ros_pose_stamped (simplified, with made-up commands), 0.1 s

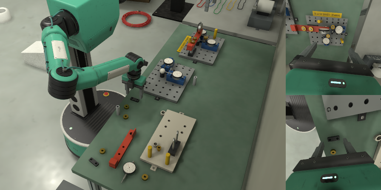R 451 -159 45, 0 0 -100, 99 11 0, 66. L 551 502 273, 0 0 -100, 0 100 0, 110. Base. Camera 1019 -975 1028, -38 60 -71, 85 53 0
right_pose: {position: {x: 0.4511, y: -0.1588, z: 0.0449}, orientation: {x: -0.665, y: -0.746, z: 0.001, w: 0.000}}
right_gripper: {position: 0.0661}
left_pose: {position: {x: 0.5513, y: 0.5019, z: 0.2725}, orientation: {x: 0.000, y: -1.000, z: 0.000, w: 0.001}}
left_gripper: {position: 0.1100}
base: {forward: 0.0000, left: 0.0000, turn_left: 0.000}

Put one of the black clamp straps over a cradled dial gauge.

right_pose: {position: {x: 0.4512, y: -0.1585, z: 0.0393}, orientation: {x: -0.666, y: -0.746, z: 0.001, w: 0.000}}
left_pose: {position: {x: 0.5512, y: 0.5019, z: 0.2725}, orientation: {x: 0.000, y: -1.000, z: 0.000, w: 0.001}}
base: {forward: 0.0002, left: 0.0001, turn_left: 0.000}
